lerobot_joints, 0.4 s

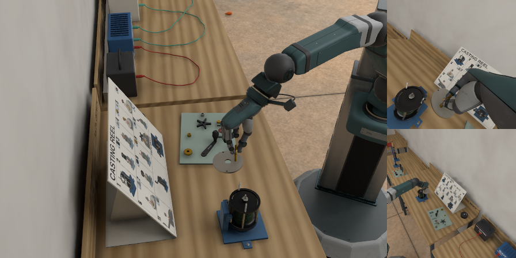R joints 36 29 68 40 19, 635 -389 214, 21 9 -97, 63 -77 7, 0, tips 15 36 124, 16 54 125, 6 45 63. Torso joints 476. Base. Camera 1394 -198 969, -69 -28 -66, -38 92 0
{"j1.pos": 36.2, "j2.pos": 29.5, "j3.pos": 68.2, "j4.pos": 39.9, "j5.pos": 18.5, "grip.pos": 0, "thumb_x.pos": 15.3, "thumb_y.pos": 36.4, "thumb_z.pos": 124.1, "index_x.pos": 16.3, "index_y.pos": 53.7, "index_z.pos": 125.5, "middle_x.pos": 6.4, "middle_y.pos": 45.0, "middle_z.pos": 62.8, "t1.pos": 475.5, "forward.pos": 0.0, "left.pos": 0.0, "turn_left.pos": 0.0}

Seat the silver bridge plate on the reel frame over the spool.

{"j1.pos": 29.3, "j2.pos": 29.5, "j3.pos": 67.5, "j4.pos": 36.9, "j5.pos": 17.0, "grip.pos": 0, "thumb_x.pos": 16.2, "thumb_y.pos": 46.2, "thumb_z.pos": 121.1, "index_x.pos": 18.0, "index_y.pos": 43.8, "index_z.pos": 122.1, "middle_x.pos": 6.4, "middle_y.pos": 44.4, "middle_z.pos": 63.2, "t1.pos": 475.5, "forward.pos": -0.3, "left.pos": 0.0, "turn_left.pos": 0.0}
